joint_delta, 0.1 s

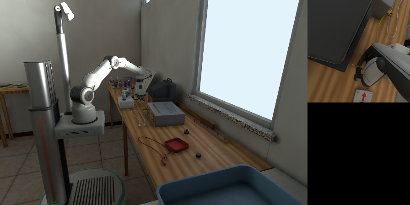R joints -48 51 60 -28 82 127, 572 550 840, 16 55 -82, -12 -82 -57, 0, tips 25 52 154, 26 78 156, 9 64 89, -14 61 79, -31 60 72. Torso joints 462. Base. Camera 240 -1221 1358, 23 93 -30, 97 -24 2

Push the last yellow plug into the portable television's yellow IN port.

R512524463504522471501t502515493i503485492m500500500r500500500l501499500 B500500500
